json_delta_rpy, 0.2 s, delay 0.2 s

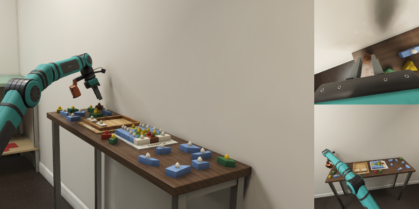R 744 804 72, 41 3 -91, 8 -100 0, 28. Camera 312 -1240 437, 35 92 -19, 93 -36 3

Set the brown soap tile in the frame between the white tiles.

{"arm": {"position": {"x": -0.1, "y": 0.3, "z": -10.8}}}
